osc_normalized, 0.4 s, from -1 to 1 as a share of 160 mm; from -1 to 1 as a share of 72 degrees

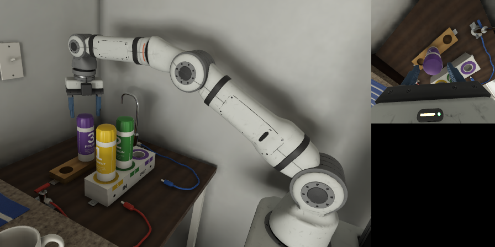R 786 2 206, 1 0 -100, -59 -81 -1, 71. Base. Camera 164 598 562, 35 -85 -40, -89 -43 13

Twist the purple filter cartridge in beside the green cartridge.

[0.002, 0.001, -0.241, 0.000, 0.001, 0.115, -0.30, 0.000, 0.000, 0.000]
